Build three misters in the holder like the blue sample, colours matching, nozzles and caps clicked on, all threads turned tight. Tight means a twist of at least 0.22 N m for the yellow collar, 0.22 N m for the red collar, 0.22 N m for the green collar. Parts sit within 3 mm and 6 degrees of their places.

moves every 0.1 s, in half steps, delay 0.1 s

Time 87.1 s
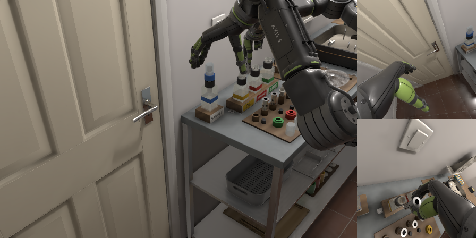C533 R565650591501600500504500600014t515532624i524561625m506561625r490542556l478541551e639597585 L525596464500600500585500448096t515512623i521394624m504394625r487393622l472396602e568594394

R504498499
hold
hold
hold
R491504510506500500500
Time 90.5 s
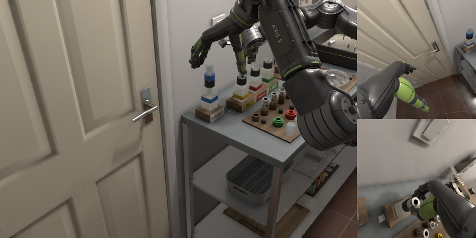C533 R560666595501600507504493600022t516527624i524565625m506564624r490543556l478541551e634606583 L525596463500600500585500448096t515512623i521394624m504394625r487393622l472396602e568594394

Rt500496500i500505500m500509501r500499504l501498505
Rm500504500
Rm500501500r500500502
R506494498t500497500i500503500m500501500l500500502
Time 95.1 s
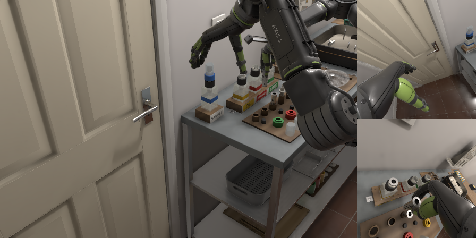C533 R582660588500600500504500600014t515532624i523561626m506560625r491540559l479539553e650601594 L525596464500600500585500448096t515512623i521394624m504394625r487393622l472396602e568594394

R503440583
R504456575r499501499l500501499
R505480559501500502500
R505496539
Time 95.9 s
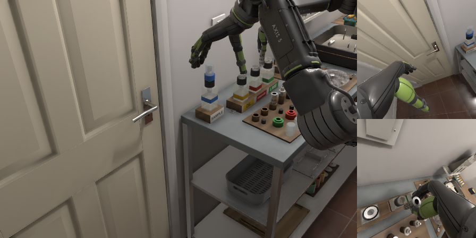C533 R582650609500600500504500600014t515532624i523561626m506560625r490542556l478541551e658598597 L525596464500600500585500448096t515512623i521394624m504394625r487393622l472396602e568594394

hold
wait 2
R492502509507500502500
R482506517513500502500
R480508517511500501500
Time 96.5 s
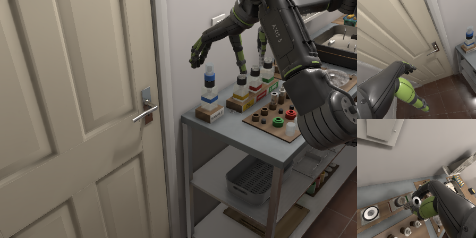C533 R581650610499600502504498600014t515532624i523561626m506560625r490542556l478541551e658598596 L526596464500600500585500448096t515512623i521394624m504394625r487393622l472396602e568594394

R486506513
R492504509
R499504504
R503504501
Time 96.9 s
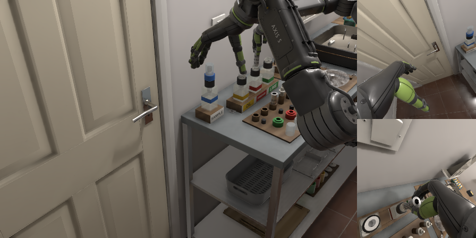C533 R577652613499600507504493600014t515532624i523561626m506560625r490542556l478541551e654599595 L525596464500600500585500448096t515512623i521394624m504394625r487393622l472396602e568594394

R504504501
R504508499
R502514499
R503526501
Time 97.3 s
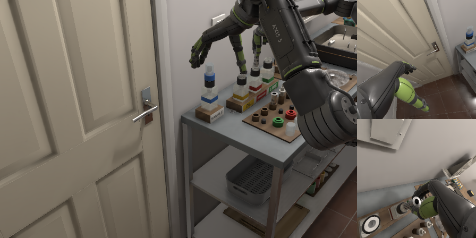C533 R578654613499600507504493600014t515532624i523561626m506560625r490542556l478541551e654600595 L526596464500600500585500448096t515512623i521394624m504394625r487393622l472396602e568594394

R503536501
R504538501
R504536499
R504526499
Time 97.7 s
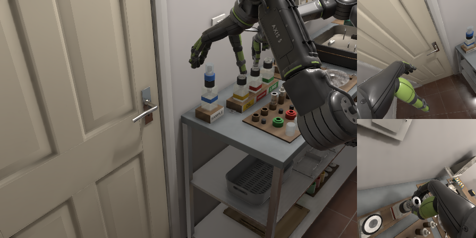C533 R577661613499600507504493600014t515532624i523561626m506560625r490542556l478541551e653603596 L525596464500600500585500448096t515512623i521394624m504394625r487393622l472396602e568594394

R504514499
R503504501
R503500501
hold
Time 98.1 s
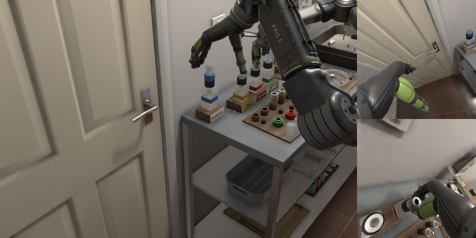C533 R578665613499600507504493600014t515532624i523561626m506560625r490542556l478541551e653605597 L525596464500600500585500448096t515512623i521394624m504394625r487393622l472396602e568594394

hold
Rt500504499i500497499m500498499
Rt500499500i500499500m500499500
Rt500498500i500502500m500502500
Rt500498500i500503500m500503500
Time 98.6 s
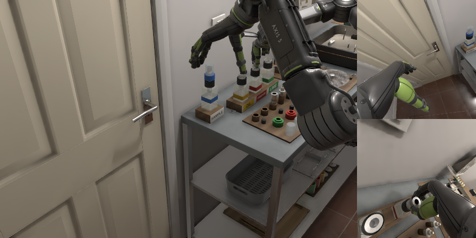C533 R578665613499600507504493600016t515530624i524561626m506560625r490542556l478541551e653605597 L525596464500600500585500448096t515512623i521394624m504394625r487393622l472396602e568594394

hold
Rm500501500
R502500499t500498500i500502500m500502500
R502502499
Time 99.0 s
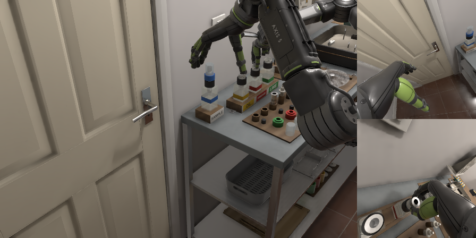C533 R577665613499600507504493600020t515529624i524564626m506563625r490542556l478541551e653605597 L525596464500600500585500448096t515512623i521394624m504394625r487393622l472396602e568594394

R502504499t500496500i500505500m500506500r500499502l500499502
R504506499i500503500m500507501r500498506l500498505
Rt500493500i500506500m500512501l500499504
Rt500496500m500508501
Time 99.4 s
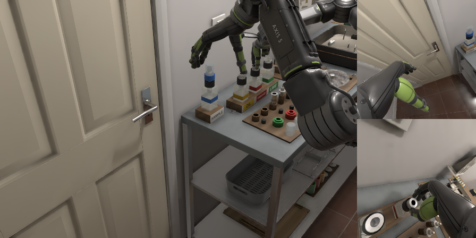C533 R578666613499600507504493600029t515525624i524568626m506568625r490540560l478539554e653605597 L525596463500600500585500448096t515512623i521394624m504394625r487393622l472396602e568594394

Rm500503500r500500502l501500502
R503498501m500499500r500500502
R505488496500498500500t501497500i500503500m500501500r500500502
R510470486500494500500r500500502l500500502
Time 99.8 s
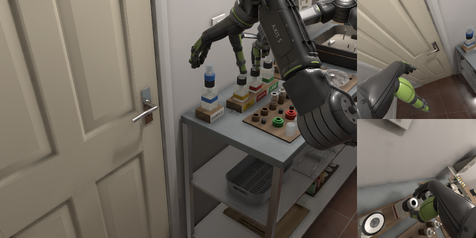C533 R578666613499600507504493600037t514521624i524572626m506573625r490540563l479539557e653606597 L525596464500600500585500448096t515512623i521394624m504394625r487393622l472396602e568594394

R521466463498486501500r500500502
R534480433496474499500t500499500r500500502l500500502
R541510421495468497500
R538542426495468497500e525504511
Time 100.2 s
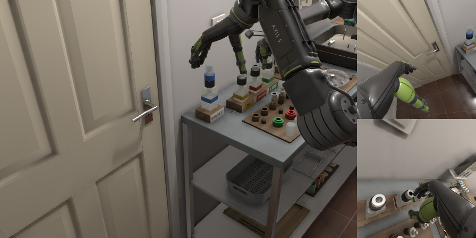C533 R583662603499600505489495599041t515519624i524575626m506575626r490540565l479539559e658602598 L525596464500600500585500448096t515512623i521394624m504394625r487393622l472396602e568594394

R534562432493470498500e516516509
R533566436493472498500
R530558445495478497500
R522542459497484499500
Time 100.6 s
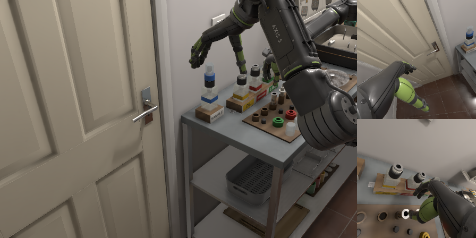C533 R590675588500600501468499595041t515519624i524575626m506575626r490540566l479539559e663606601 L525596464500600500585500448096t515512623i521394624m504394625r487393622l472396602e568595394

R514524474497490499500
R507508489498496501500
hold
hold
